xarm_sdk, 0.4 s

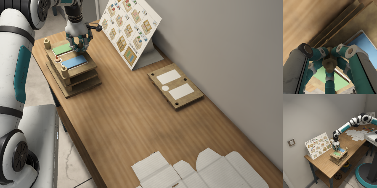R 231 660 152, 0 1 -100, -96 -27 0, 21, tips 0 -18 146, 17 -6 147, 11 15 147, -11 15 146, -18 -6 147. Base. Camera 318 -326 984, 13 62 -77, 99 -16 4
arm.set_servo_cartesian([230.7, 660.0, 152.2, -179.8, 0.3, -74.4])
arm.set_gripper_position(115)
arm.move_thumb(0.0, -18.4, 146.4)
arm.move_index(17.5, -5.6, 147.1)
arm.move_middle(11.0, 15.3, 146.5)
arm.move_ring(-11.1, 15.4, 146.3)
arm.move_little(-17.8, -5.7, 146.9)
base.move(0.0, 0.0, 0.0)

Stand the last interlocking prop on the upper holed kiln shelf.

arm.set_servo_cartesian([230.7, 659.9, 147.5, -179.8, 0.3, -74.4])
arm.set_gripper_position(120)
arm.move_thumb(0.0, -19.4, 146.4)
arm.move_index(18.4, -5.5, 147.0)
arm.move_middle(12.0, 15.3, 146.5)
arm.move_ring(-11.2, 16.5, 146.3)
arm.move_little(-18.9, -5.7, 146.9)
base.move(-0.1, 0.2, 0.0)
